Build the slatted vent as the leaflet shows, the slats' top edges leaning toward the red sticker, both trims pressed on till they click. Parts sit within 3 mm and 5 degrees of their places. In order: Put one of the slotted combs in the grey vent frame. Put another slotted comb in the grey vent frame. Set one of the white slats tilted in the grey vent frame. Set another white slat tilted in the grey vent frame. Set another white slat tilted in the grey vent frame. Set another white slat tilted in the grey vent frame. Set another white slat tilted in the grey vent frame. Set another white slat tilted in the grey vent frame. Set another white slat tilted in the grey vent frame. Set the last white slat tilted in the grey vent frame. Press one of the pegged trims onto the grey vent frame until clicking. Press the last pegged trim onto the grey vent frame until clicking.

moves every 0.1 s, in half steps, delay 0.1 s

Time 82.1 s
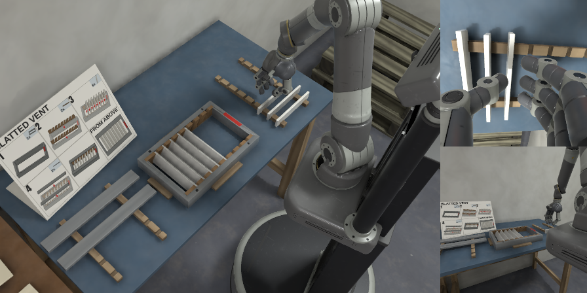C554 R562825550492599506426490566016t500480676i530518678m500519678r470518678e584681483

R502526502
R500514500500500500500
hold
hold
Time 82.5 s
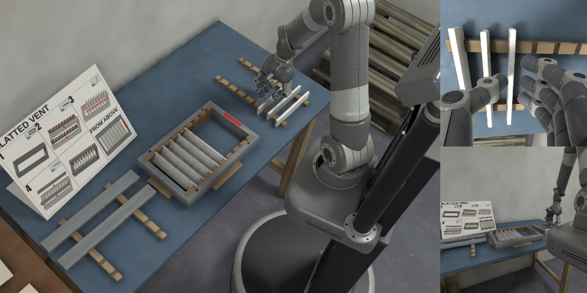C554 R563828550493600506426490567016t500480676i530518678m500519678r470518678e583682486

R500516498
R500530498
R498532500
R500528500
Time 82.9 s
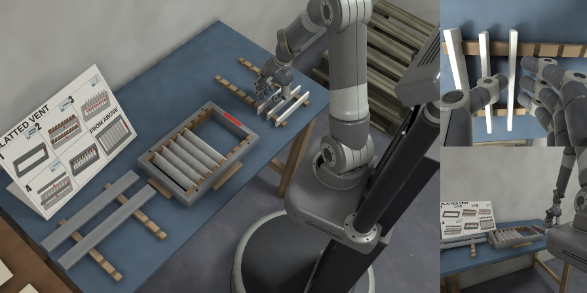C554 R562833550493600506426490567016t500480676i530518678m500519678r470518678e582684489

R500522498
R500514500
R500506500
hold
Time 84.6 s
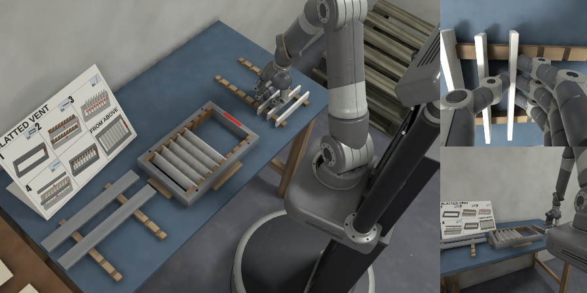C554 R562837550493600506426490567003t500485675i530511678m500511678r470511678e581686492

R500498500t500528485i500483492
R500486500
R500472500
R500452498
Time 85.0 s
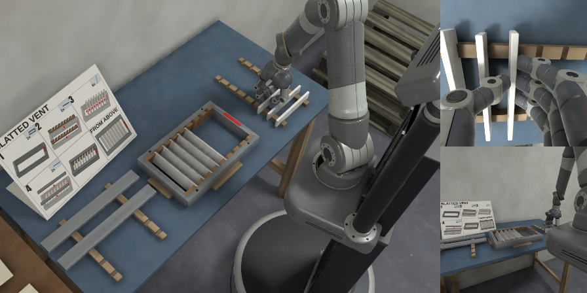C554 R562835550493600507426490567003t500485675i530510678m500511677r470511678e581685491

R496436497500496502500
R486430484499484506500
R476436471498472512500
R466462460498462518500
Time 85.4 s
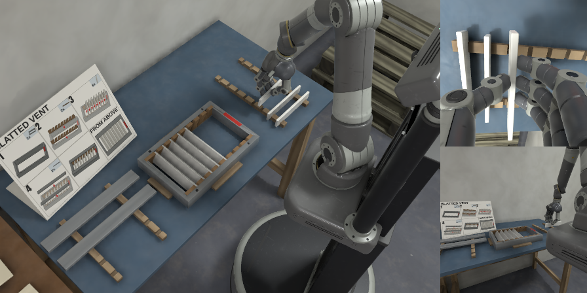C554 R559819546487599505419486557003t500485675i530510678m500511677r470511678e588679478

R460490455497456521500
R457500453497454521500
R457502453495454521500
R459500453495454523500
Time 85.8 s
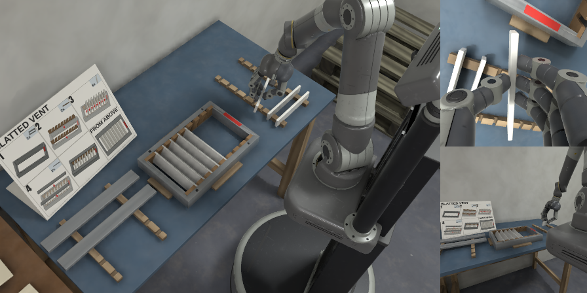C554 R550818536472596496407474527003t500485675i530510678m500511677r470511678e592678477

R457500453497454523500
R457500453497454523500
R457502451495452523500
R457502453495454523500
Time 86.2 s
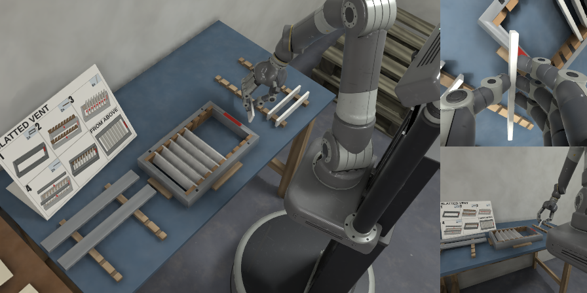C554 R540818525460590481409458494003t500485675i530510678m500511677r470511678e593679481

R458500455497454521500
R457500453497454521500
R456500456497454523500
R456500458495454523500
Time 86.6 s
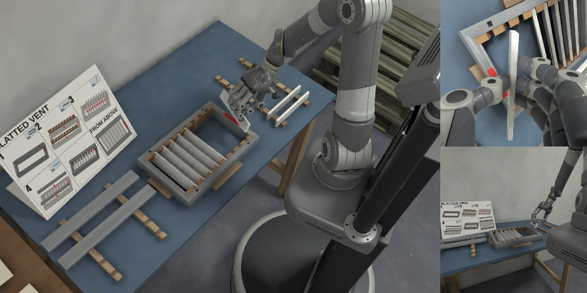C554 R530817514456582464425444465003t500485675i530510678m500511677r470511678e592682488

R458502455495456521500
R462510459496462519500
R469520466498468516500
R481528482499480510500i500483492m500487494r500482492
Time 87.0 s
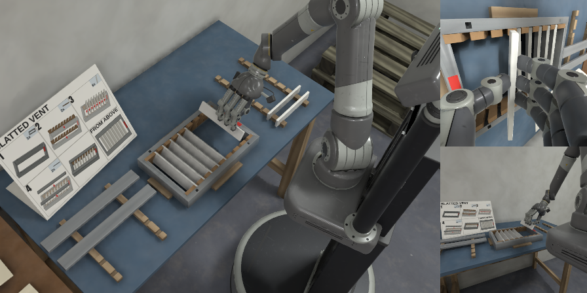C554 R521820505458575449447434446003t500485675i530510678m500511677r470511678e590688498

R493532495
R500522498
R500510500
R500504500
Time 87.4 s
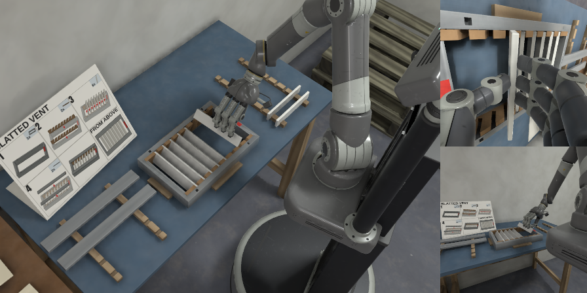C554 R521825504459574447450433445003t500485675i530510678m500511677r470511678e589691503

hold
hold
hold
R497506496502500498500
R495512493
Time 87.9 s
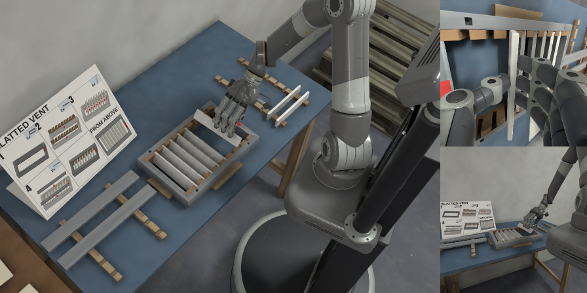C554 R520825504459575448449434445003t500485675i530510678m500511677r470511678e588691503

R493512491
R493512495
R494510499500502498500
R494508501
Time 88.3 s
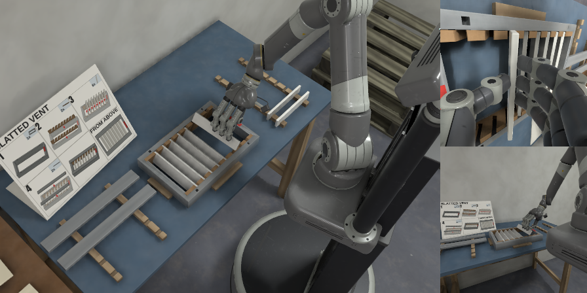C554 R519828503460575448448434445003t500485675i530510678m500511677r470511678e587692504

R496506499500502500500
R498506498
R498508498502500502500
R497510496t500527486i500482492m500487495
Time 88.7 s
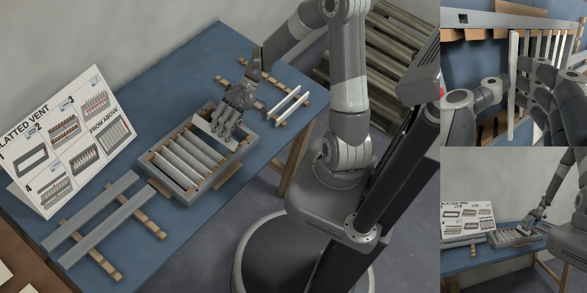C554 R518830502459575449448434445003t500485675i530510678m500511677r470511678e587693505

R495516493503500504500
R492522487504502503500
R490526485
R490524485502502502500
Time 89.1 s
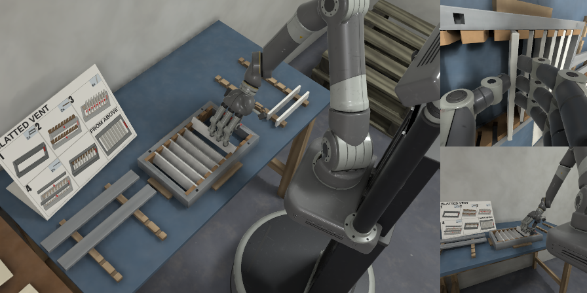C554 R516834500457576451449435444003t500485675i530510678m500511678r470511678e586695508

R493518491
R495510495
hold
hold
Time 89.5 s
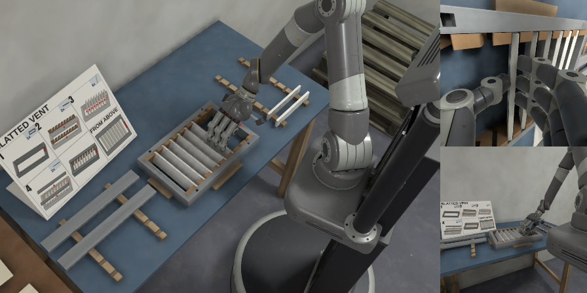C554 R515837498456576451449435444003t500485675i530510678m500511678r470511678e586697510

R500500500
hold
Rt500521491i500486494m500491496r500486494
Rt500507497i500495498m500497499r500495498
Rt500499500i500501500m500501500r500501500
Rt500498500i500502500m500502500r500502500
Rt500497500i500503500m500503500r500503500
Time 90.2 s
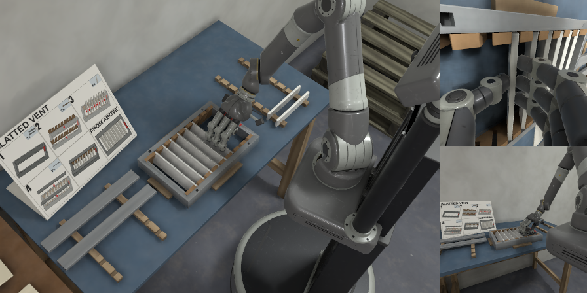C554 R515837498456576452449435444007t500482676i530513679m500513678r470513678e586697510

Rt500496500i500504500m500504500r500504500
hold
Rt500499500i500505500m500504500r500504500
hold
hold
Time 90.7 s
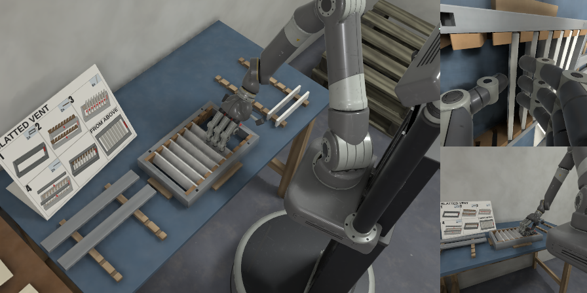C554 R515837499456576452449435444014t500479676i530517678m500517678r470517678e586697510

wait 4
R502498500
R507484507e498488484
R514466514
R526454525499508496500
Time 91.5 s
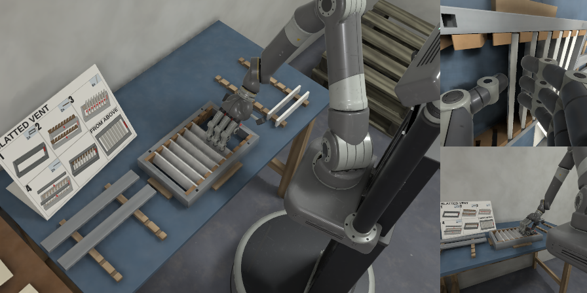C554 R516835500456576452449435444015t500480676i530519679m500518678r470518678e586694506

R537452535499518492500
R548464540500530486500
R556484541499542480500
R556492543501546480500
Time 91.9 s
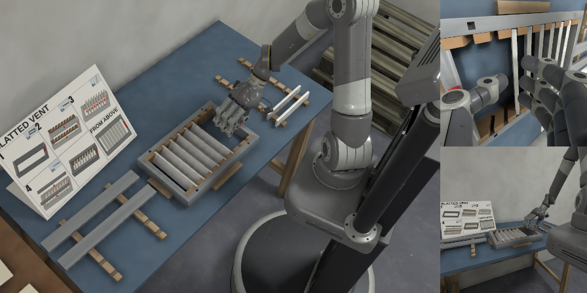C554 R525826508454580460434440455015t500480676i530519679m500518678r470518678e591686495

R556492543501546480500
R556492543501546478500
R556494543501548478500
R556494543501548478500
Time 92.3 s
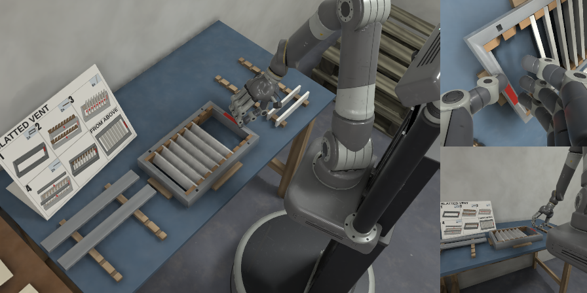C554 R538824518456587477414452483015t500480676i530519679m500518678r470518678e593681485

R556492543501546478500
R554492543503546477500
R554494543503546477500
R554494543501546476500
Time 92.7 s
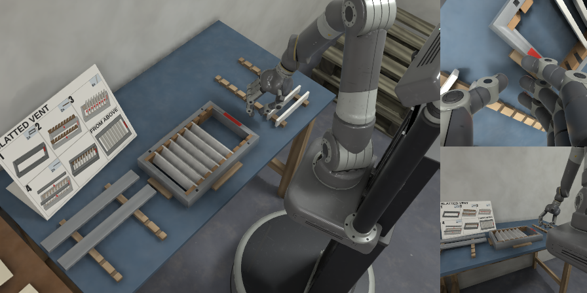C554 R551823528466594493407467516015t500480676i530519679m500518678r470518678e593678477

R555494545501548476500
R553492547503548477500
R552494543503546477500
R548504538501540480500
